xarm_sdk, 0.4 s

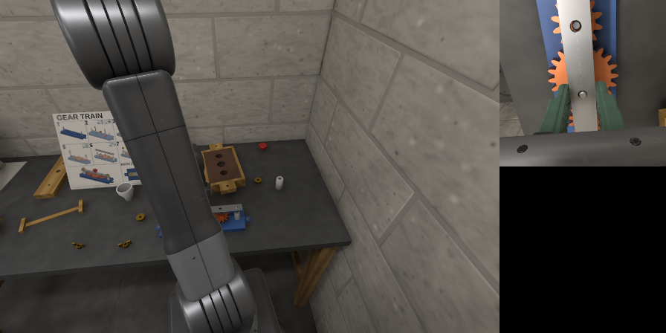R 389 10 82, 0 0 -100, 98 -17 0, 26. Base. Camera -90 -23 705, 70 -20 -69, -27 -96 0
arm.set_servo_cartesian([388.7, 10.2, 81.6, -179.9, 0.0, 79.9])
arm.set_gripper_position(198)
base.move(0.0, 0.0, 0.0)

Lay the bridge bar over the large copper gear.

arm.set_servo_cartesian([388.8, 9.2, 64.4, -179.9, 0.0, 79.9])
arm.set_gripper_position(3)
base.move(0.0, 0.1, 0.0)
